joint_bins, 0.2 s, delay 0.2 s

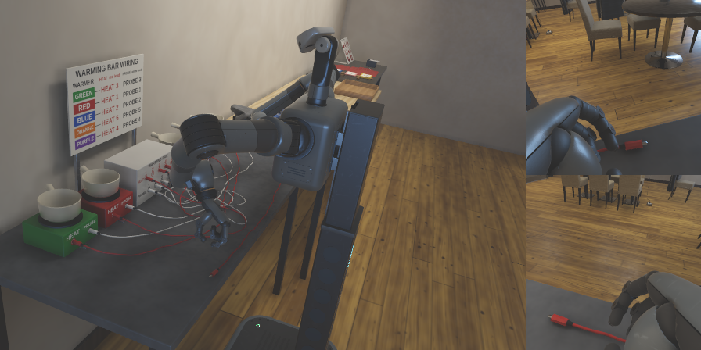R joints 79 105 -116 121 -97 89 45, 244 -451 77, 9 -49 -87, -99 6 -13, 9, tips 17 29 108, 25 64 109, 6 43 74, -13 40 66. L joints 83 87 -119 128 -90 85 68, 231 336 68, 8 48 -87, 99 8 14, 9, tips 17 -29 107, 25 -64 109, 6 -44 75, -13 -40 67. Torso joints 699. Base. Camera -207 1378 827, 25 -88 -41, -93 -33 13

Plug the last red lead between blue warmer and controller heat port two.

121 132 125 120 124 120 118 22 128 128 128 128 128 128 128 128 128 128 128 128 122 130 125 130 125 123 134 23 128 128 128 128 128 128 128 128 128 128 128 128 128 128 128 128
